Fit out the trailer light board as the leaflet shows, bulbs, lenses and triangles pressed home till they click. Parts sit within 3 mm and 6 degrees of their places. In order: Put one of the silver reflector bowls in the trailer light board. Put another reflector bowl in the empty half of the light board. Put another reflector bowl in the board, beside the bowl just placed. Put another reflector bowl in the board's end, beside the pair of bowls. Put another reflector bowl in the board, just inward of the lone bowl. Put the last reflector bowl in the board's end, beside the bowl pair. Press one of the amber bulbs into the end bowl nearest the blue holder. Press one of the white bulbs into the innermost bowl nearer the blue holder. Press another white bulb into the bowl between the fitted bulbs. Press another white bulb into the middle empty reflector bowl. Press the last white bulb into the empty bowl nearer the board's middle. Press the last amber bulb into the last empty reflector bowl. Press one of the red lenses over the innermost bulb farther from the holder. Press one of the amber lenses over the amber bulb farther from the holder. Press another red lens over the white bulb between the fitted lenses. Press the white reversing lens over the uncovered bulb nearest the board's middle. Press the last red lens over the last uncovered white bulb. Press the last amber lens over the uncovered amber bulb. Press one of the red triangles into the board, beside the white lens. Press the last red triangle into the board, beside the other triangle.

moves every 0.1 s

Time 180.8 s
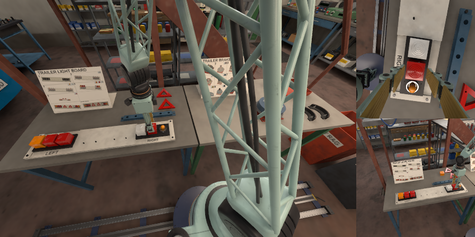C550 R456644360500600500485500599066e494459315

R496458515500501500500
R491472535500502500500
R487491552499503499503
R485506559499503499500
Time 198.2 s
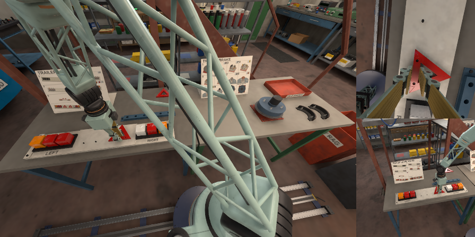C550 R406658345501600500486500599020e460474310

R500499500500500500500
R500498500
hold
hold
R500500500
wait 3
R500500500500500500510
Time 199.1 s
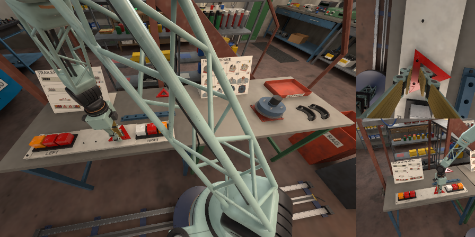C550 R406658345501600500486500599020e460474310

R500500500500500500509
hold
hold
R500496500
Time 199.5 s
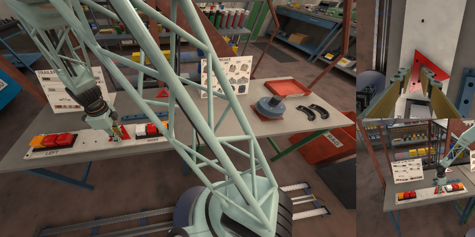C550 R406658345501600500486500599029e460474310

R500488501
R504478507
R512472520
R519474535
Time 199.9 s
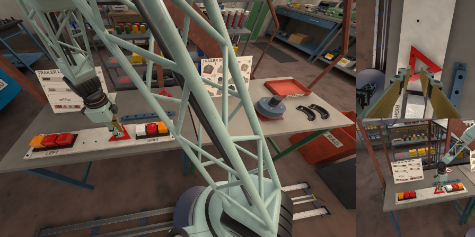C550 R410648351500600500486500599029e466470309

R526486547
R530499554500501499500
R531503557
R532503556501501499500
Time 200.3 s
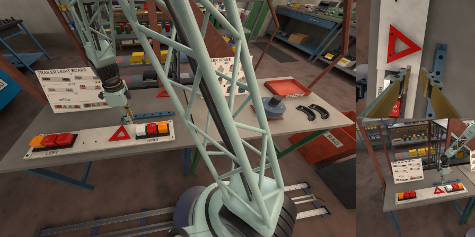C550 R420646370500600499486501599029e475470320

R532503557501502499500
R532504557
R532503557502501499500
R532504556
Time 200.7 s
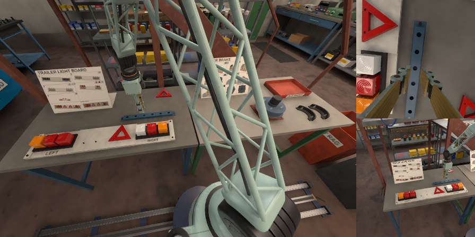C550 R436647398500600498488502599029e483474335

R531504556
R531504556502501499500
R532503557
R532503557503501499500
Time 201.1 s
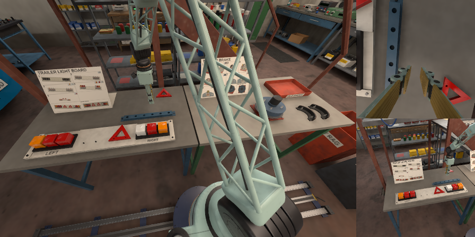C550 R449648422500600498489502599029e490481348

R532504557
R531504556502501499500
R530504554
R525503547502501500500
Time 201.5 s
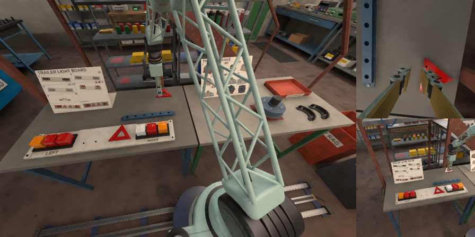C550 R462649445500600498490502600029e498489362

R518502533
R511502519503501499500
R504502508
R501501502
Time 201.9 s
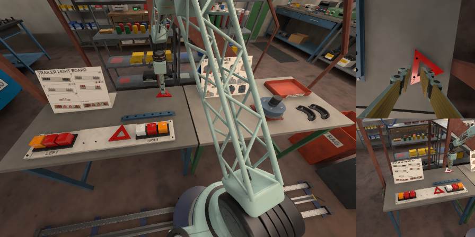C550 R466650452500600499492501600029e501493367

hold
hold
hold
R500505500
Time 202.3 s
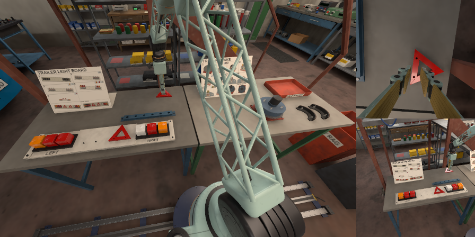C550 R466650452500600500492500600029e501492366

R500512500
R500521500
R500526500
R500523500
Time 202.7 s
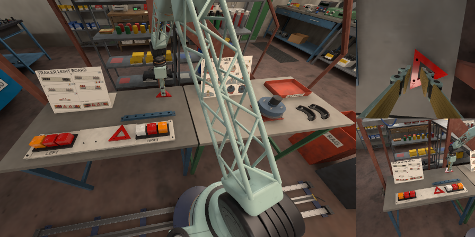C550 R466659452501600500492500600029e499496369

R500515500
R500507500
R500505500500500501482
hold
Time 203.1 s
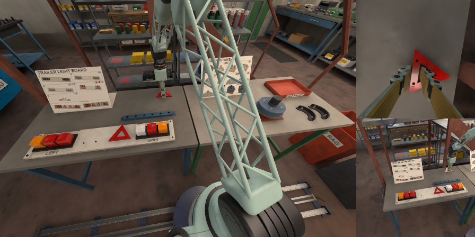C550 R466663452500600500492500600029e499499371

R500501500
R500501500
hold
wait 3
R498493497
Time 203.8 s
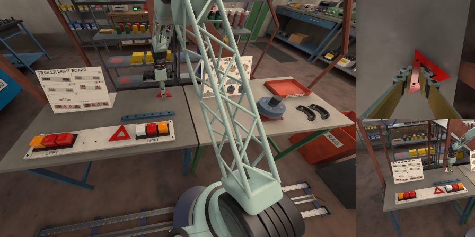C550 R466663452500600500492500600020e499499371

R494485493
R482478480
R470479467500499499500
R461485457
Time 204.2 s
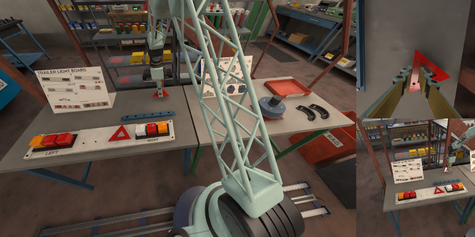C550 R459655444500600501491499600020e496492363

R457493454
R456498452498499500500
R456498452
R456497452
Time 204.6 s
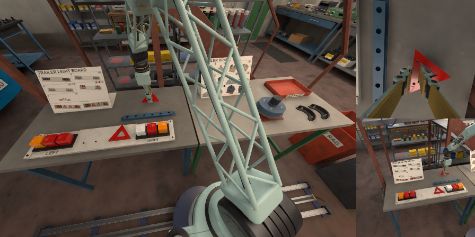C550 R440653424501600502490498600020e485486351

R455498452498499501500
R455497452
R456498452498499501500
R456499452
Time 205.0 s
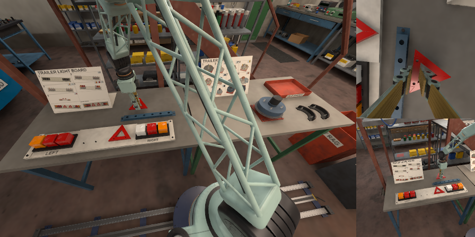C550 R421652403501600501489499599020e474483339

R456499452
R456498452499499501500
R456497452
R455497452
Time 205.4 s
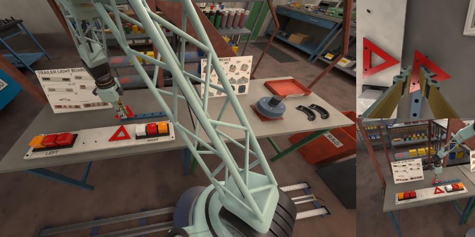C550 R403651382501600502488498599020e463481327

R455498453498499501500
R456498453
R456499452
R456499452499499502500
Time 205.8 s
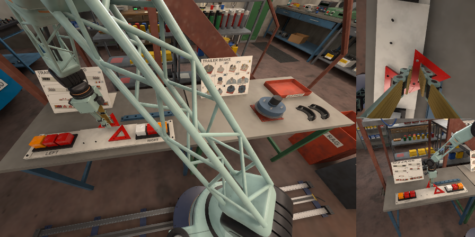C550 R384650362502600501487499599020e452482315

R456499453
R458502455
R462507459
R473512471498499501500
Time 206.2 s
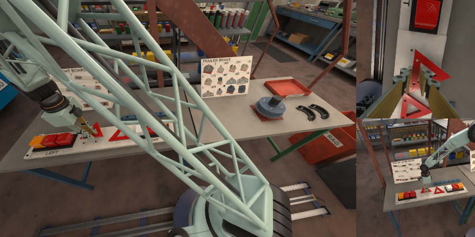C550 R366651342501600501486499599020e442486304

R485513484
R495509495
R499503500
hold
